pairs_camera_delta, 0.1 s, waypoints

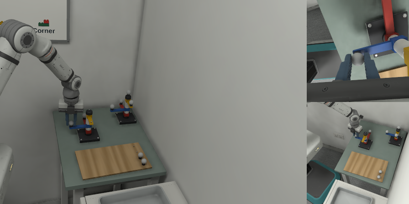R -398 100 1495, -14 86 50, 98 3 22, 23. Camera 968, 14 -86 -49

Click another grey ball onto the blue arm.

position x=-2 y=+10 z=+6 rotation rx=-0.5 ry=+0.1 rz=+0.7 grip=-23
